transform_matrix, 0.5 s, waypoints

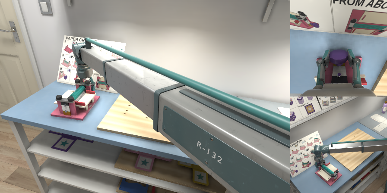R 774 -675 37, 1 -8 -100, -100 -6 0, 49. Base. Camera 279 109 529, 17 -84 -52, -97 -23 5
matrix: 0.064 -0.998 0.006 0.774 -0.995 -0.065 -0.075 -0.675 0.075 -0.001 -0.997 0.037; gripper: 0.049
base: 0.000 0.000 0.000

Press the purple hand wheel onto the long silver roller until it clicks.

matrix: 0.068 -0.998 -0.001 0.774 -0.995 -0.068 -0.067 -0.679 0.067 0.006 -0.998 0.037; gripper: 0.040
